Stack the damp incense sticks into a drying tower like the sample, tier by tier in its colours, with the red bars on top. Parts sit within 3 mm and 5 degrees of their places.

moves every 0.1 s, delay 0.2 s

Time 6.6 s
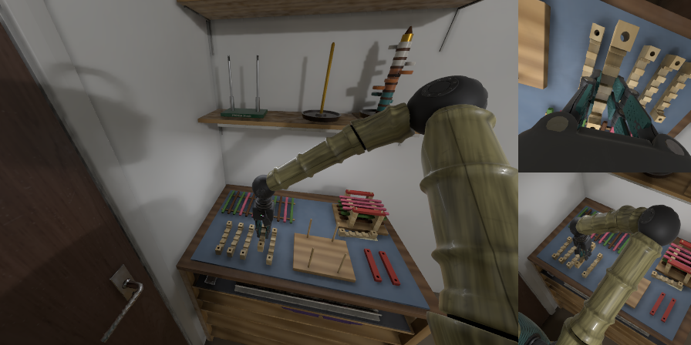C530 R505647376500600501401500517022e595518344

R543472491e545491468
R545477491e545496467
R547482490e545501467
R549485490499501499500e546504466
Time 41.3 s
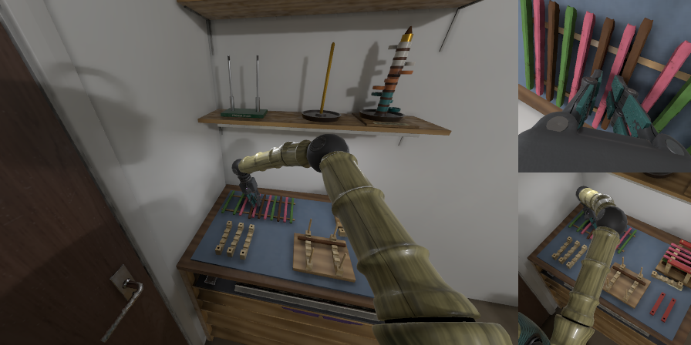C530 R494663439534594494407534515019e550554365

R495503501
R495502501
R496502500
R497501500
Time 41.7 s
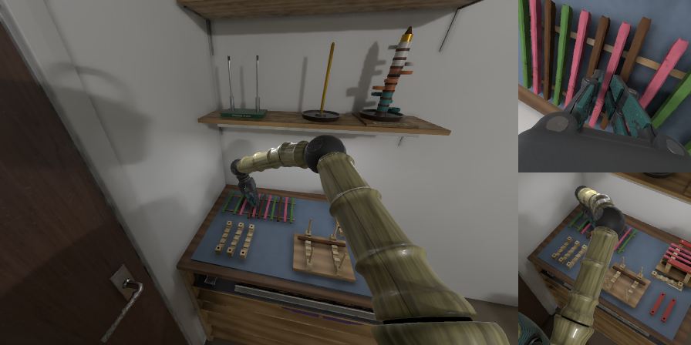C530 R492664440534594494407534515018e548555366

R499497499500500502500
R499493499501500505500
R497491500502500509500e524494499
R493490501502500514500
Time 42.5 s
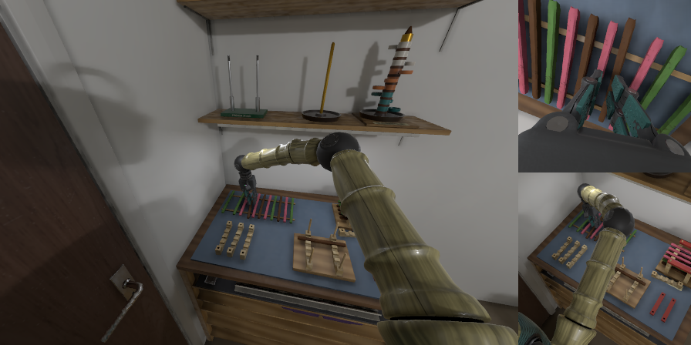C530 R488659440515599498402515516019e559552365

R498502500501500505500
hold
hold
hold
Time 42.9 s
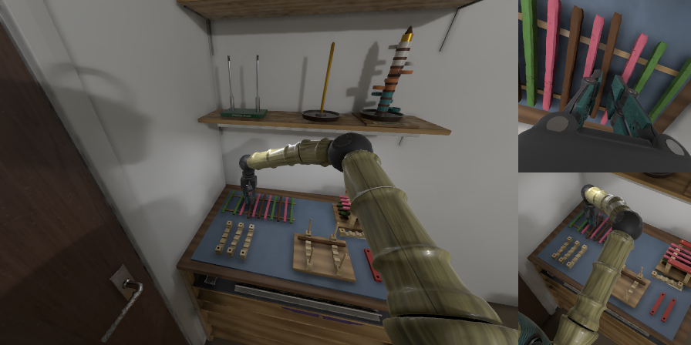C530 R485660441500600500401500516019e566553365

hold
hold
R499500500
hold
R499500499
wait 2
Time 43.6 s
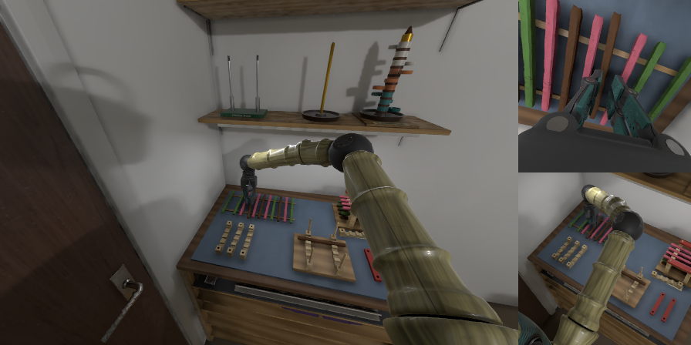C530 R485660441500600500401500516019e566553365

R502501500500498500500
R503503500500496500500
R503508499500496500500
R502513499e503510502
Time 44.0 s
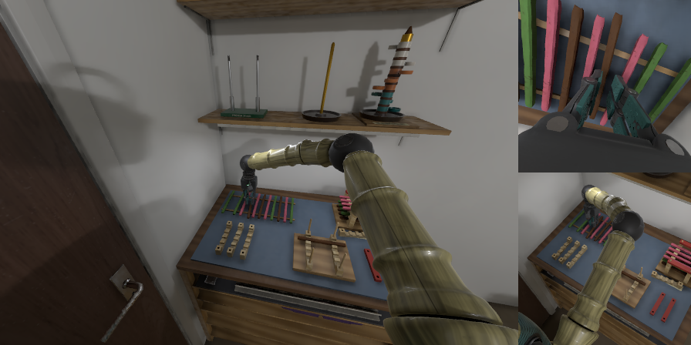C530 R486660441500600500401500514019e567553365

R500514500500499500500
R500511500
R500508499
R500504499
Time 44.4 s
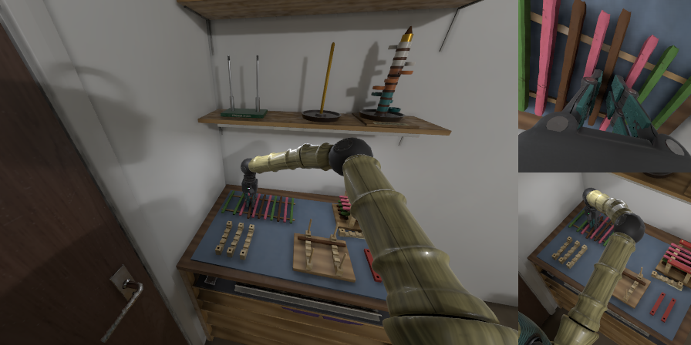C530 R486665440500600500401500511019e567556365

R500502500
hold
R499500500500500500493
R499499500
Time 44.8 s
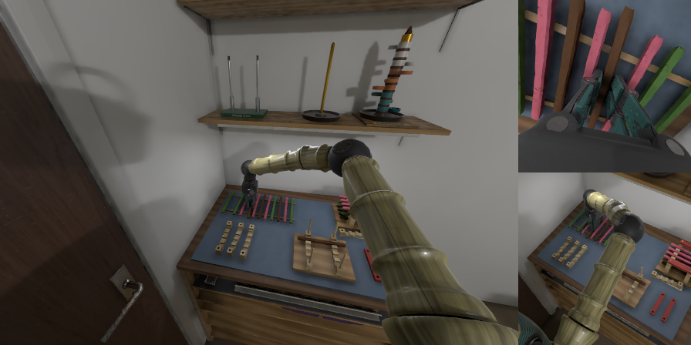C530 R486667440500600500401500511019e567558366

hold
hold
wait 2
R500490499
R502478498500499500500
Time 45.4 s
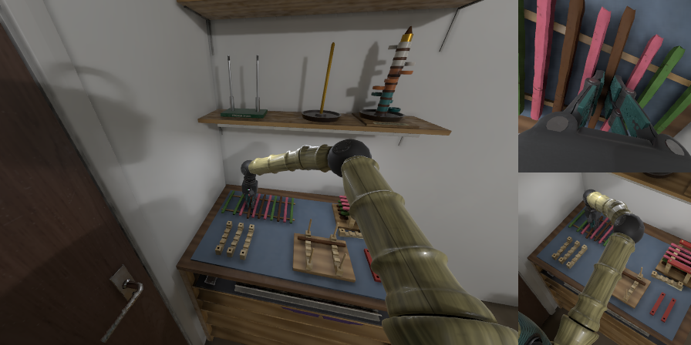C530 R486667440500600500401500511013e567558366

R507465493500494500500e514479494
R513458487500489500500e525474490
R520457482500485500500e533472487
R525461477499483500500e537474485
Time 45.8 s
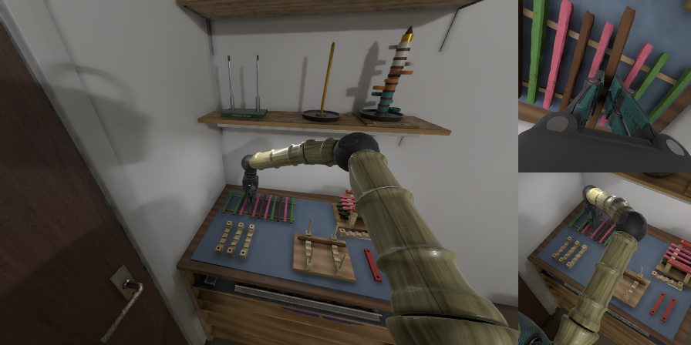C530 R488656438500600500400500505013e570552364

R529467472499481499500e541476483
R531471469499480499500e543479481
R533476467499481500500e545483480
R535480467499481500500e546487478
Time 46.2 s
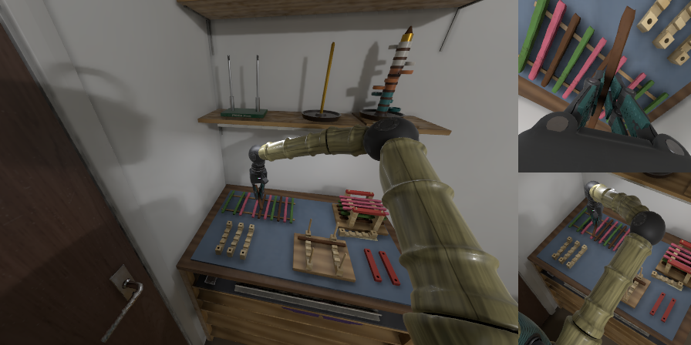C530 R499641428500600501402500479013e586541358

R537483466499481500500e546490477
R537486465499481499500e545493476
R537488465499481499500e544495475
R536490465499480500500e544498473
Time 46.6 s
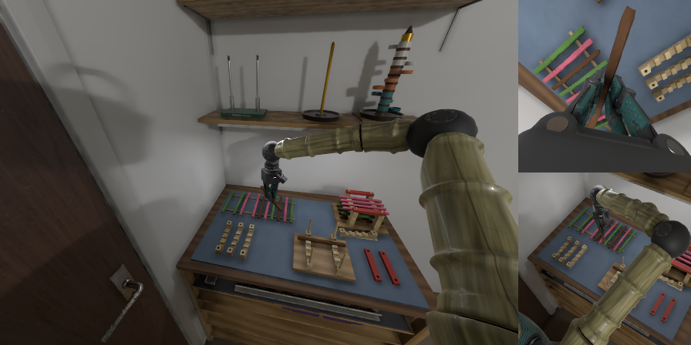C530 R515632414499600501412500453013e605534349

R537492465499480500500e544501472
R538493464499481499500e543504471
R538494464499481499500e543506469
R538496464499481499500e542507467
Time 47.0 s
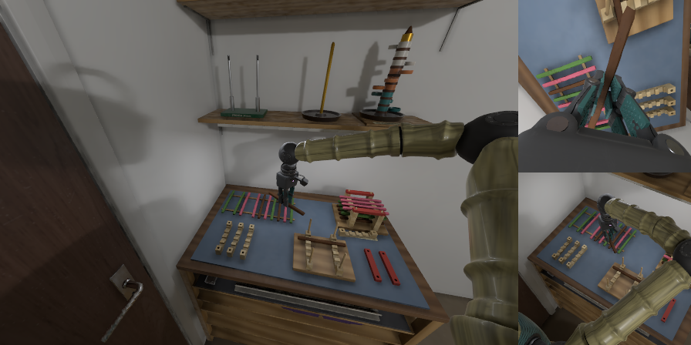C530 R531627400499600501429500430013e625533337

R537497464499481500500e541510466
R538499464499481500500e541514464
R538500464499481499500e540517463
R537502465499481499500e538520462
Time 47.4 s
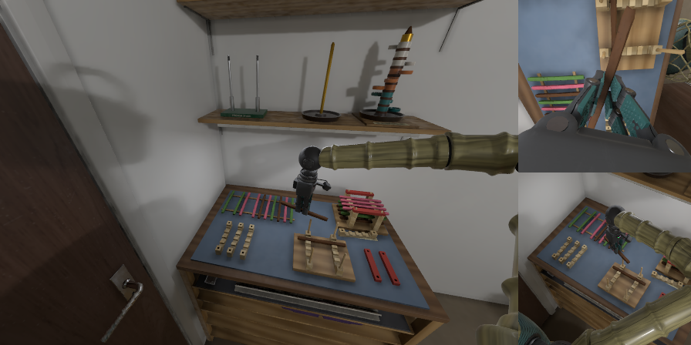C530 R547626385499600501451500413013e644536323

R532504469499483499500e533520465
R527505474499486499500
R517508484499492499500
R507512493
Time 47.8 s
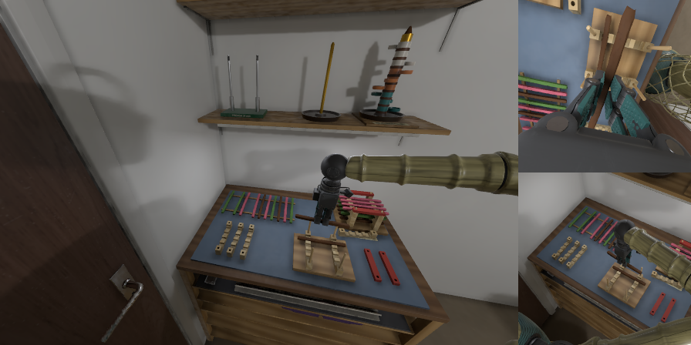C530 R562626371499600501476501403013e660544307

R501511498
R499507499499500500500
hold
hold
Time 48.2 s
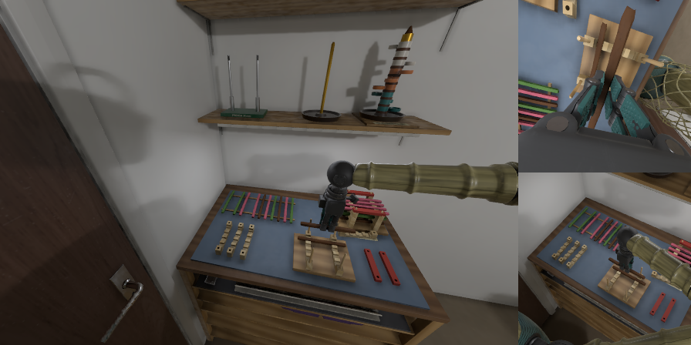C530 R565630368500600500480500402013e664548302

hold
hold
hold
R500510501
R501522501500499500500
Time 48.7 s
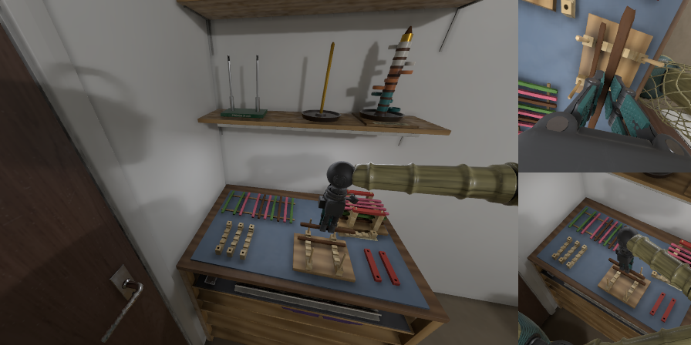C530 R565631368500600500480500402013e664548303

R501536501e499512508
R500544501e498515511
R500546500e496513512
R500540500e495511511
